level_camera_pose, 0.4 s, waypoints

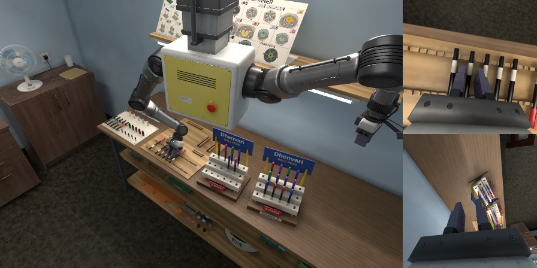R 602 638 740, 0 100 0, -74 0 -67, 24. L -199 1131 1190, -38 82 -44, -76 0 65, 21. Base. Camera 1171, -1 63 78, 100 1 0
R651659435500600500426500433024 L450783547462582456424500565021 B500500500

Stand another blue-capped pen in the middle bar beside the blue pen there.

R650659435500600500427500432024 L450785547463582456424500565007
